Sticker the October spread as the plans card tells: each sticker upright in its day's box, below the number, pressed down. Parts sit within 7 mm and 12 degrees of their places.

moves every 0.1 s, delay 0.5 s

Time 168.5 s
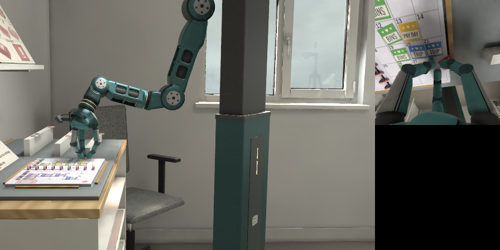C507 R411575644499600501561500579010t500487652i512507652m489507652e486526673

R497501509506510502500t500501499i497498499m503498499
R498504509504506501500t500499501i500500501m499501501
R497506511
R498506509
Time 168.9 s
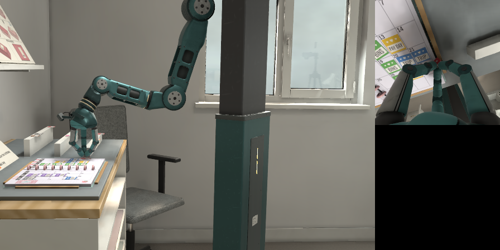C507 R410574651498599513576493565003t500491651i509505651m492505650e487526672

hold
hold
hold
R501501499500500501500
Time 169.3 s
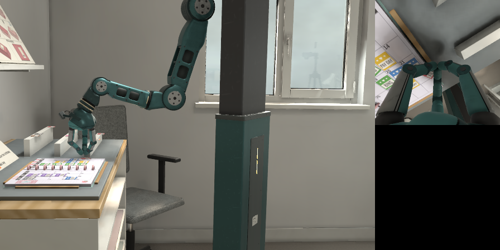C507 R408575656499598521584490554004t500489652i509505652m492505652e486526672

R501502499
R501502498500499501500
R502501497
R503500496
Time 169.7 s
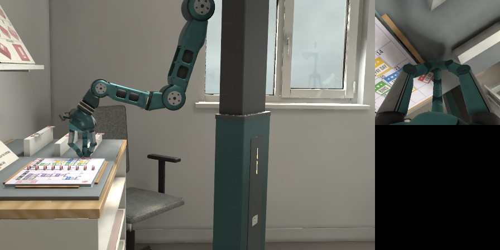C507 R408576657499598521583490554007t500488653i510506653m490506652e487526672

R503500496
R504500495
R504500495
R504500496
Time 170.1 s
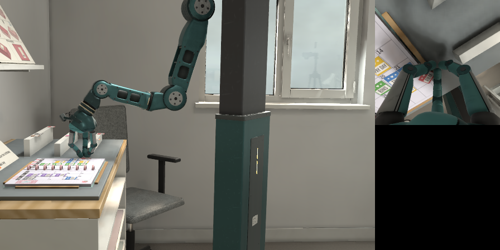C507 R408577657497598521583491555007t500488653i510506653m490506652e488526672

R504500496
R503500496
R502500495
Rm498501501
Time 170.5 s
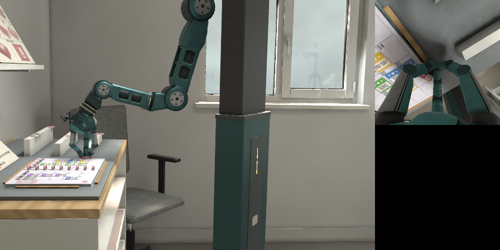C507 R410577654497598521583491555006t500488653i510506653m490506652e489526672

R501500497m497502501
hold
Rm496503502
Rm495503502
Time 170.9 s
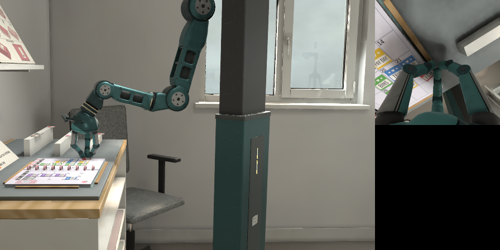C507 R411577653497598521583491555005t500488653i510506653m492505652e490526672

R499500499m494503503
R497500502
R496500504m494503503
R497500505
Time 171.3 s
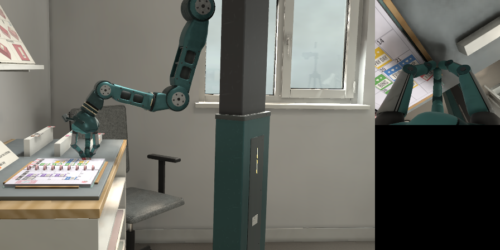C507 R411577653497598521583491555004t500488653i510506653m492504651e490527672

R498500504m498501501
hold
Rm499500500
hold
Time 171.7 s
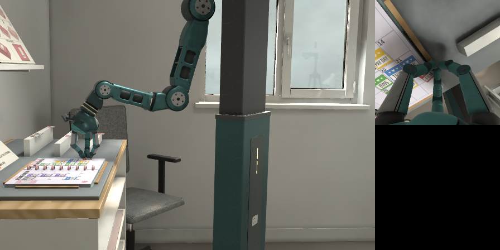C507 R410576654497598521583491555008t500488653i510506653m488507653e489526672

Rm501499499
R500499501
R501497500m502499499
Rm502499499
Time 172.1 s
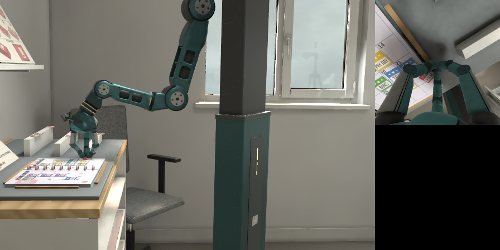C507 R410576655497598520583491555009t500488653i510506653m487508654e489526672

R500499500
hold
hold
R501490497499499500500
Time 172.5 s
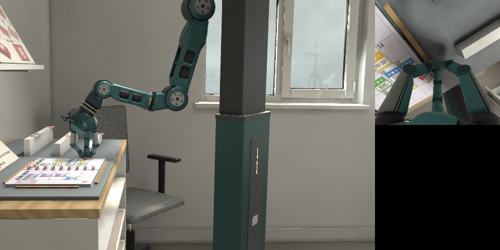C507 R410576655497598521583491555008t500488653i510506653m488507653e489526672

R502481495498497500500
R502483494496493499500
R502490493493488497500
R503494492492486497500
R503495491492486497500
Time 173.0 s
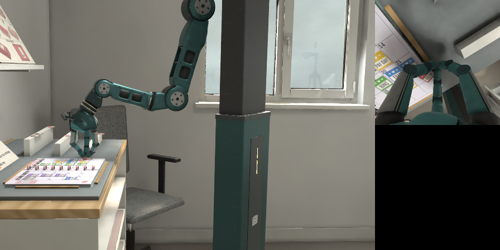C507 R410574654497598520583491555007t500488653i510506653m489506652e489526672

R503496491492488497500
R503496492493489497500
R503497494495492498500
R501497496497495499500
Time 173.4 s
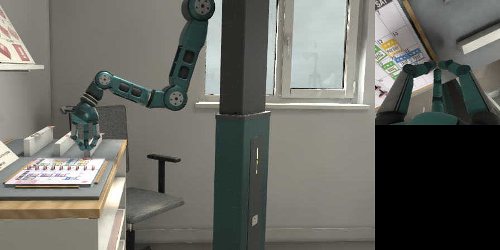C507 R411569651497599511573495568007t500488653i510506653m489506652e488526673

hold
R500500499
hold
hold
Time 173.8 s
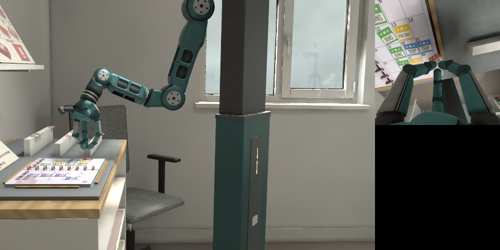C507 R413567647500600501561499579007t500488653i510506653m489506652e486526674

R500500500500499500500i501501500
Rt500490504i510506504m492505504
Rt500474507i523513507m476514507
Rt500446504i544525504m457525504
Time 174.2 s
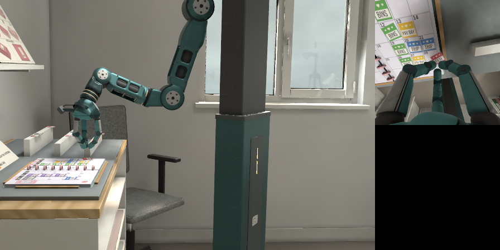C507 R413567647500600500560500580007t500488653i510506653m489506652e486526674

Rt500444498i548527499m453527499
Rt500460494i534519496m468518497
Rt500480494i519511495m480512495
Rt500491496i512507495m488507495
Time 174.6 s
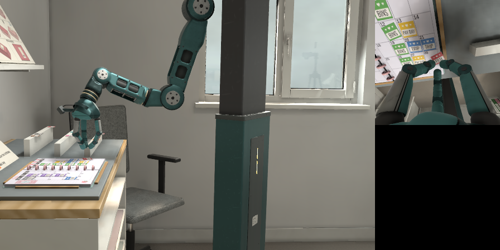C507 R413567647500600500559500581029t500477657i519511657m480511656e486526674

Rt500497499
Rt500498499
Rt500499500
Rt500502500i499499500m501499500
